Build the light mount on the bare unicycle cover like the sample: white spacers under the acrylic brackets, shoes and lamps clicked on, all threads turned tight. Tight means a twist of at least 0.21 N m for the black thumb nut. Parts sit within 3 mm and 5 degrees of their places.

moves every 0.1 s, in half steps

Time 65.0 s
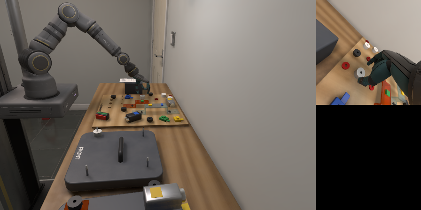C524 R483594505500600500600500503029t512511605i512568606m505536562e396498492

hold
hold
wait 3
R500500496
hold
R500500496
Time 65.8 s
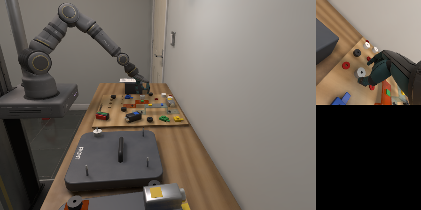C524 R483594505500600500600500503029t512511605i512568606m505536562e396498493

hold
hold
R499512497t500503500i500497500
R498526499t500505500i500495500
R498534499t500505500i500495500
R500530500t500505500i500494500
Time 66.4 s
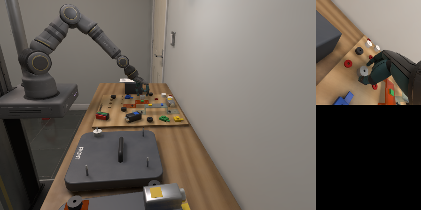C524 R483598505500600500600500503022t513515605i513564606m505536562e398500493

R501520498t500504500i500494500
R501510498t500504500i500494500
R501504498t500504500i500494500
Rt500505500i500494500
Rt500503499i500496499
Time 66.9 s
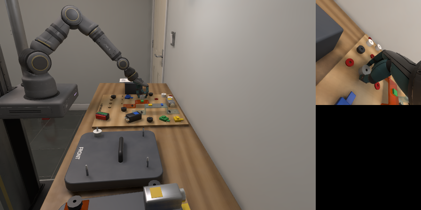C524 R483600505500600500600500503016t512518605i512558606m505536562e399501494

Rt501507499i501492498m500500499
Rt501511497i502489496m500500497
hold
R501492498t501513497i501489497m500500497
R500484496m500500497
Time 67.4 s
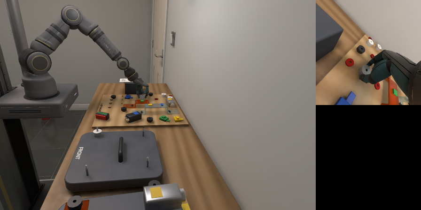C524 R483600505500600500600500503014t512519604i513556605m505537558e399501494

R501466478
R504452452499502502500
R510440409m500500497
R512438372
R513444345502502501500
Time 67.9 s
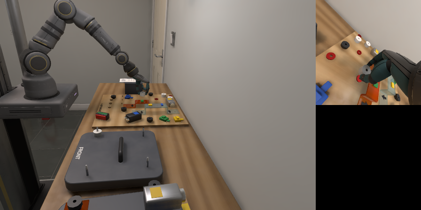C524 R484590490500600500600500502014t512520604i512556605m505537555e398494484

R513454333m500501498
R512462330500504500500
R513466329
R513468329500504500500
R514468327500504500500e497502400
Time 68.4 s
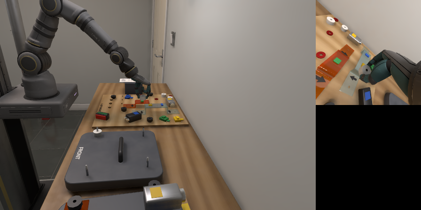C524 R487582456499600500600501500015t512520604i512556605m505538553e398489461

R514474327e500508406
R514478327500504500500
R514486327501504498500
R513492329501504498500
R512498330499504497500
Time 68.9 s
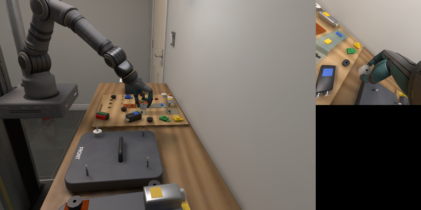C524 R490579424500600500600500498015t512520604i512556605m505538553e399493443

R512502339498504499500
R511504366
R507504401
R504502443
hold
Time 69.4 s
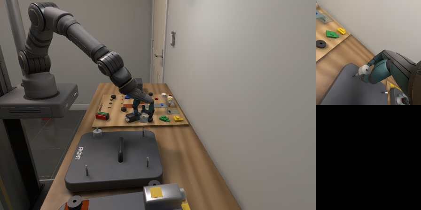C524 R492579397500600500600500497015t512520604i512556605m505538553e403501431

hold
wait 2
R499500502
R499510502
R501526503
R501538503
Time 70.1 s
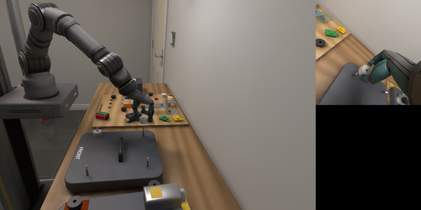C524 R492581397500600500600500497015t512520604i512556605m505538553e403502430

R501540503
R499532502
R500524500
R500514500
R500508500
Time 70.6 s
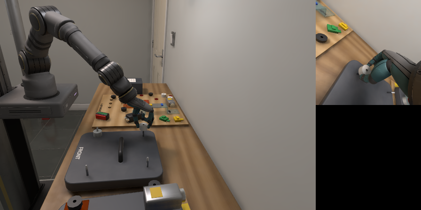C524 R492587398500600500600500497015t512520604i512556605m505538553e404504429

hold
hold
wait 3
R501500503
hold
hold
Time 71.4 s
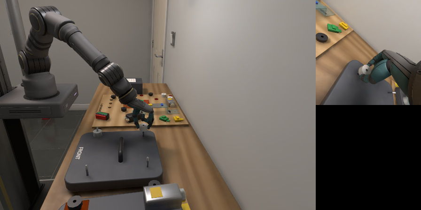C524 R492588398500600500600500497015t512520604i512556605m505538553e404504429

hold
R501514503
R501530503
R501540503
R501536503
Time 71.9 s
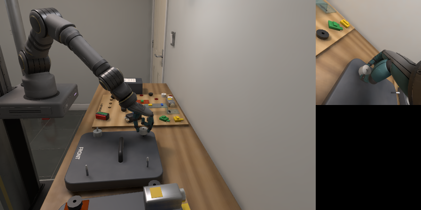C524 R492592398500600500600500497014t511520604i512556605m505538553e405506428

R501526503
R501516503
R502508501
hold
Rt504512497
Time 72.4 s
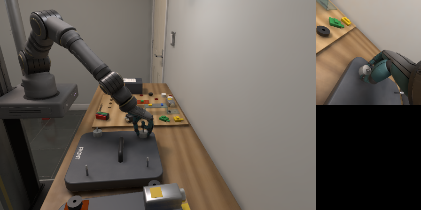C524 R492595398500600500600500497014t511520604i512556605m505538553e406507426

hold
hold
Rt501506499i501494499
R499500502t499500500i500499500
Rt499499500i500501500
